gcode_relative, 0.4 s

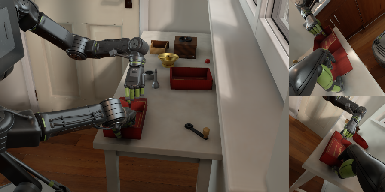R 495 -50 21, 1 19 -98, -2 98 19, 0, tips 16 39 123, 16 55 124, 7 46 62, -10 43 56, -22 42 51. L 482 191 -2, 0 -7 -100, -4 100 -7, 29, tips 16 -16 107, 16 -76 107, 6 -44 74, -10 -40 66, -21 -39 60. Base. Camera 719 -895 663, -14 85 -50, 99 17 0

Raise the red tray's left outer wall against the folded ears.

T1 G91 G1 X0.0 Y0.4 Z0.0
T2 G91 G1 X0.8 Y-7.2 Z15.6 A0.0 B0.0 C0.0 S26.6
T2 M100 (thumb) 0.3 -0.4 -0.9
